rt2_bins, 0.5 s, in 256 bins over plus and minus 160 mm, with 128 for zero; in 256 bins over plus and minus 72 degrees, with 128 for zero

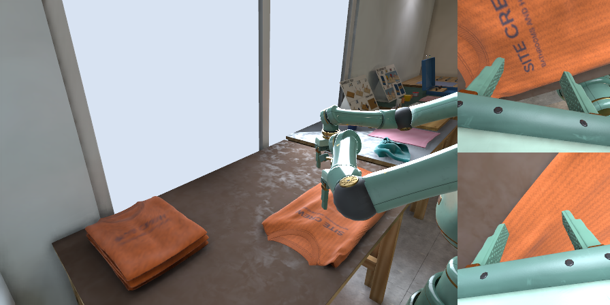R 535 -191 102, -3 -2 -100, -72 -69 3, 80. L 410 92 103, 0 0 -100, -70 -71 0, 83. Base. Camera 211 922 632, 56 -73 -39, -80 -60 -5

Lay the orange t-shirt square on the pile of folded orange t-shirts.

0 135 162 124 129 126 156 64 98 78 118 128 128 156 63 128 128 128
